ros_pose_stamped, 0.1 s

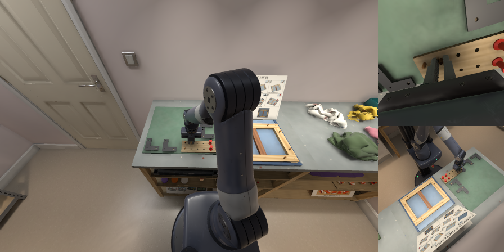R 448 152 34, 0 0 -100, 1 -100 0, 14. Base. Camera 19 156 682, 65 1 -76, 2 -100 0
pose: {position: {x: 0.4476, y: 0.1517, z: 0.0344}, orientation: {x: -1.000, y: -0.003, z: -0.002, w: 0.000}}
gripper: {position: 0.0135}
base: {forward: 0.0000, left: 0.0000, turn_left: 0.000}

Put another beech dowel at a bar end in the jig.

pose: {position: {x: 0.4481, y: 0.1514, z: 0.0348}, orientation: {x: -1.000, y: -0.003, z: -0.002, w: 0.000}}
gripper: {position: 0.0000}
base: {forward: 0.0001, left: 0.0001, turn_left: 0.000}
